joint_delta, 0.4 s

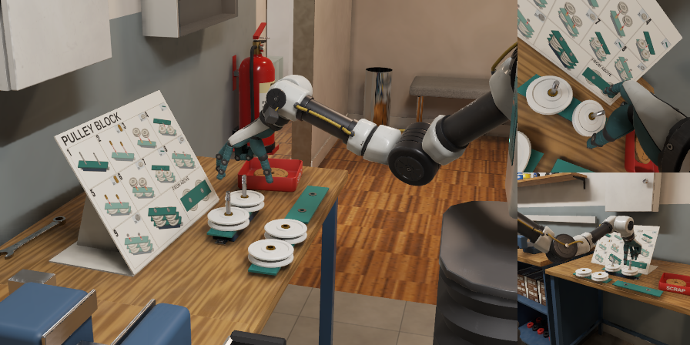R joints 38 30 71 30 -74 -8, 595 -465 950, 0 -1 -100, 100 -3 0, 96, tips 15 -10 123, 24 104 125, 6 104 125, -10 40 66, -21 39 59. Torso joints 388. Base. Camera 161 1001 1485, 25 -91 -33, -96 -26 0

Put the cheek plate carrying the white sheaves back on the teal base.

R512506515503473507500t500500500i500500500m500501500r500500500l500500499 B500500500
